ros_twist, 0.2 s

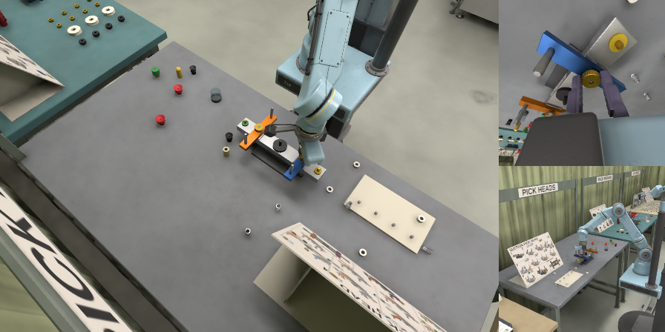R 512 212 89, 0 -1 -100, 66 75 -1, 25. Base. Camera 950 380 775, -40 -31 -86, -63 77 1

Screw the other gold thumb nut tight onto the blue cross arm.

twist: {linear: {x: 0.000, y: 0.000, z: 0.000}, angular: {x: 0.00, y: 0.00, z: 0.00}}
gripper: {position: 0.000}
cmd_vel: {linear: {x: 0.000, y: 0.000}, angular: {z: 0.00}}
